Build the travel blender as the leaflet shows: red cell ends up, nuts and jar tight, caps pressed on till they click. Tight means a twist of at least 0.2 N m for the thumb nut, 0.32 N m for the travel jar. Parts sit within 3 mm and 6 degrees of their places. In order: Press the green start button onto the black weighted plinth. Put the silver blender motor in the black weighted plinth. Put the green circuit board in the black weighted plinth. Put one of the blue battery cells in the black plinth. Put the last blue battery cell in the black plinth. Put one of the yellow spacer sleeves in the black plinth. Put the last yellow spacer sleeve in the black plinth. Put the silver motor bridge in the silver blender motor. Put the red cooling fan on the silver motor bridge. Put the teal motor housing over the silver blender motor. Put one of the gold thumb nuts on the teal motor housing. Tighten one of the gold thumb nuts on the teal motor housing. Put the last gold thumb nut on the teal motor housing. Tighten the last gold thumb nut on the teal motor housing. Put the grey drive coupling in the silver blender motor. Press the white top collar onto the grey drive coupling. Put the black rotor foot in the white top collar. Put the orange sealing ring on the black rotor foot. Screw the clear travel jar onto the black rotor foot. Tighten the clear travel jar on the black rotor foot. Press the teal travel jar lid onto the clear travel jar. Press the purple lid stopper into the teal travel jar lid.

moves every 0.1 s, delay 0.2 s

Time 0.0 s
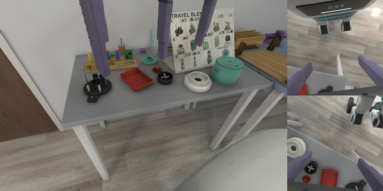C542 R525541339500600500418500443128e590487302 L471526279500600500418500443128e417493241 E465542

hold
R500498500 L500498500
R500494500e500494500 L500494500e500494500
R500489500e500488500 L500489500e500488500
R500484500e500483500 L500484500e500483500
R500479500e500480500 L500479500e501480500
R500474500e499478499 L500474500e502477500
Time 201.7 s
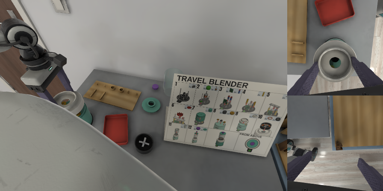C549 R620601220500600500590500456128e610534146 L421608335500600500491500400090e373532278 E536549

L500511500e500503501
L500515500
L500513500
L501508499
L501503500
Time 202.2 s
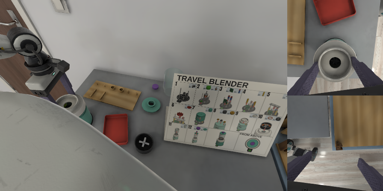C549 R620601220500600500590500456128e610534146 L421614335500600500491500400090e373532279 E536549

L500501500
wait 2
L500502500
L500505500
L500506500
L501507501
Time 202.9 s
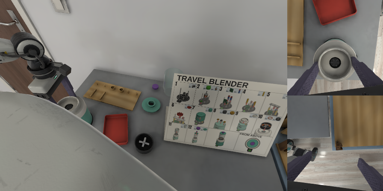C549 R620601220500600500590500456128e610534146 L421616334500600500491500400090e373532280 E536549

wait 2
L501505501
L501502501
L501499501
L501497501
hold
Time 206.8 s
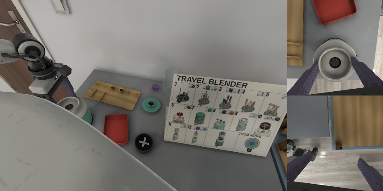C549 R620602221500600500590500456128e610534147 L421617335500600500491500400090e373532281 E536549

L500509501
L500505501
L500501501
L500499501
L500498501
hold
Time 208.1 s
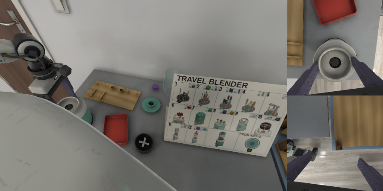C549 R620601220500600500590500456128e610534146 L421617335499600500491500400102e373532280 E536549

hold
hold
hold
L500492500e499503497
L501484499e499504496
L504478498
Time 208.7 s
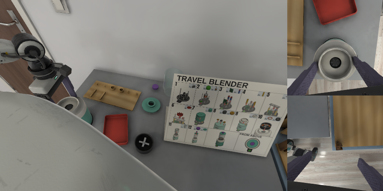C549 R620601220500600500590500456128e610534146 L421616335499600500491500400100e373531280 E536549

L509477497
L521489493
L535502488
L545510485
L550514482500500500503
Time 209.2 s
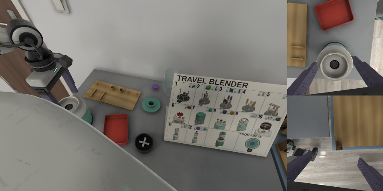C549 R621601220500600500590500456128e610534146 L428607332499600500491500400100e373532280 E536549

L552519481
L551522482
L551522482
L551522482500500499503
L551522482500500499495e544515546
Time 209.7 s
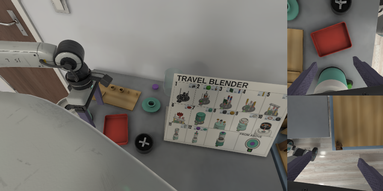C549 R620601220500600500590500456128e610534146 L456617322499600500491500400102e383535303 E536549

L551522482e551516542
L551522483e554519536
L549522482e556519529
L544519484500500499500
L538516487
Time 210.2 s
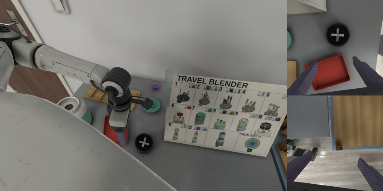C549 R620601220500600500590500456128e610534146 L485630312499600500491500400098e411545328 E536549

L527511490
L516506494
L507503498
hold
hold
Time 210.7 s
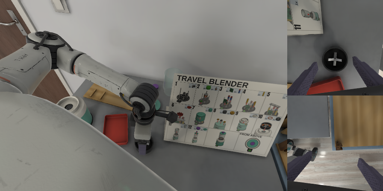C549 R620601220500600500590500456128e610534146 L500636306499600500491500400098e433552334 E536549

hold
L500508500
L499515500499499499500
L499516500
L500514501500500500500
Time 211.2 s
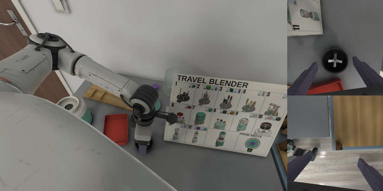C549 R620601220500600500590500456128e610534146 L500639306500600500491500400098e433553334 E536549

L501510500
L500505500
hold
hold
L500500500500500500460
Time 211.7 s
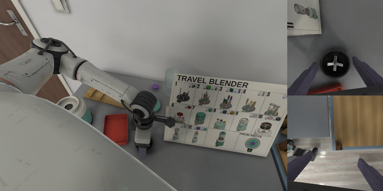C549 R620601220500600500590500456128e610534146 L500644306500600500492500400098e433556333 E536549

L500500500500500500460
L500500500500500500460
hold
L500500500500500500460
L500500500500500500490
L500500500500500500490
L500500500500500500490
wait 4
L500492500
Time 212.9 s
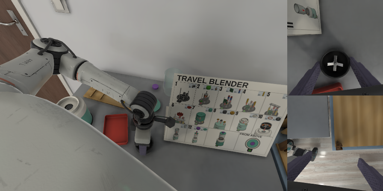C549 R620601220500600500590500456128e610534146 L500644306500600500492500400080e433556333 E536549

L500482500
L497471501
L491464503
L476466508
L462472514
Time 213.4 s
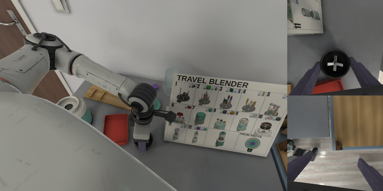C549 R620601220500600500590500456128e610534146 L499635307501600500492500400080e431553334 E536549

L453475517
L450474518
L450474517
L450474517
L450474518
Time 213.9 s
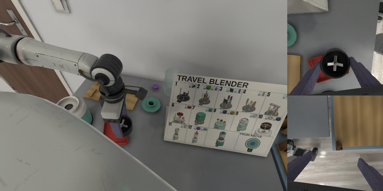C549 R620601220500600500590500456128e610534146 L476619315501600500492500400080e404541324 E536549

L449475518
L448479519e466495451
L447484519e474499453
L446490520e481498457
L446496520e486498463
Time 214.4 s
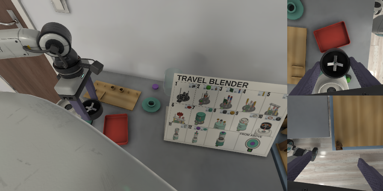C549 R620601220500600500590500456128e610534146 L447605325501600500492500400080e380534297 E536549

L453499517e491500472
L463501513
L478505508
L490509504
L497507502
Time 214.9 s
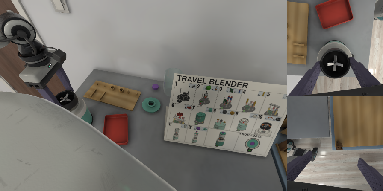C549 R620601220500600500590500456128e610534146 L422604334501600499492499400080e373534278 E536549

L500502500500500500500
hold
L500499500
hold
L500502500
L501505500501500500500
L501506500
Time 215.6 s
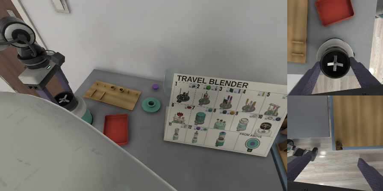C549 R620601220500600500590500456128e610534146 L421607334500600500492500400080e372534277 E536549

L500506500
L500507500
L500508500
L500507500
L500506500
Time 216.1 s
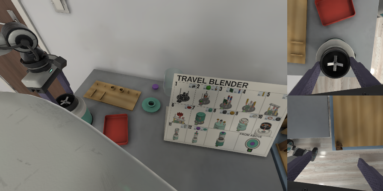C549 R620601220500600500590500456128e610534146 L421610334500600500492500400080e372533278 E536549

hold
hold
L500500500500500500514
L500500500500500500509
hold
hold
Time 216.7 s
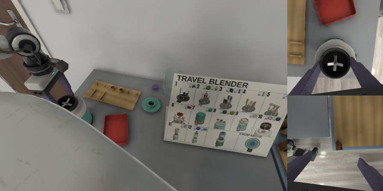C549 R620601220500600500590500456128e610534146 L421613334500600500492500400080e372533278 E536549

hold
hold
hold
hold
L500493500
L500486500
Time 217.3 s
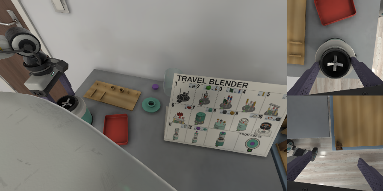C549 R620601220500600500590500456128e610534146 L421613334500600500492500400089e372533278 E536549

L502479502e499504499
L505477506499499499494
L514487515499498499500
L522500523500497498486
L529506531500495498500
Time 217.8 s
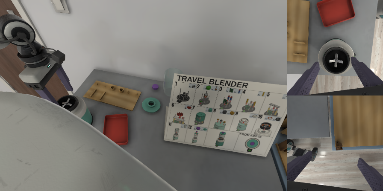C549 R620601220500600500590500456128e610534146 L422604336501600500492500400089e373534279 E536549

L533509536500495497482
L530510532500496497500
L523510524501496498500
L513510514
L504511506
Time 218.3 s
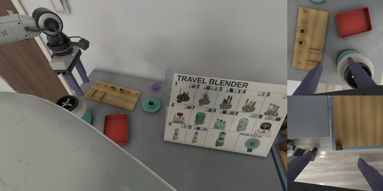C549 R620601220500600500590500456128e610534146 L437607352506600499500499400070e381535299 E536549

L500507502
hold
hold
hold
B500500492
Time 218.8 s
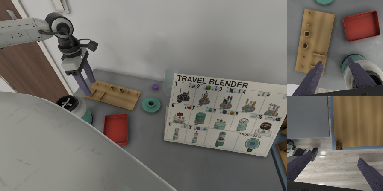C549 R620601220500600500590500456128e610534146 L441611356506600500502500400070e383535303 E536549

B499500479
L501500500 B498500464
R501500499 B497500451
L501500500 B497500441
R500500499 L501500500 B496500434
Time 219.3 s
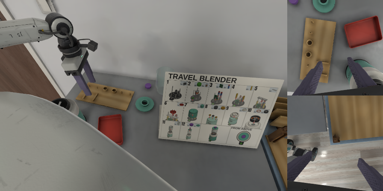C549 R621601220500600500590500456128e611534148 L441611356506600500502500400070e382535301 E536549

B496501431
R499500499 B496501432
L500500500 B496500436
R500500500 B497500442
B497500452
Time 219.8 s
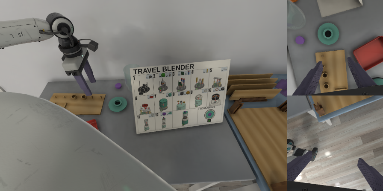C549 R621601220500600500590500456128e612533149 L441611356506600500502500400070e382535301 E536549

L499500500 B498500465
B499500479
R500500501 L499500500
R500500502 L499500500
hold
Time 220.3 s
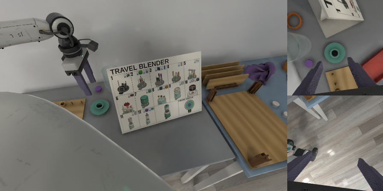C549 R621601220500600500590500456128e610533146 L441611356506600500502500400070e383535303 E536549

hold
hold
L505495505500499500503
L512488511500498499491
L522478521500498498500
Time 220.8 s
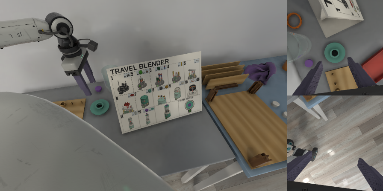C549 R621601220500600500590500456128e610534146 L441611356506600500502500400070e383535303 E536549

L531471530500497498482
L539478536500495498500
L543490541500494497492
L543506542501494497500
L542521540501495497493
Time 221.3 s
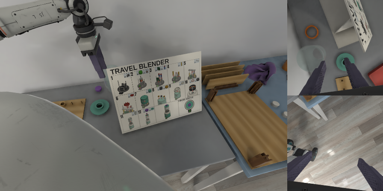C549 R621601220500600500590500456128e610534146 L457599371510599500509499400044e394536316 E536549

L539533537501495497500e543508525
L534542534502495498497
L526550527503497498500
L519556520502498498497
L514554516502498499500
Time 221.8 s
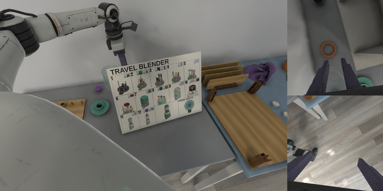C549 R621602220500600500590500456128e610534146 L479615391515599501519499402034e419540332 E536549

L512548513502498499500
L507535509
L503521505
L501510502
hold
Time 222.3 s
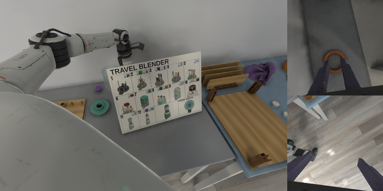C549 R621602220500600500590500456128e610534146 L485640398517599503521499402031e435552335 E536549

hold
hold
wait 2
L499501500
hold
hold
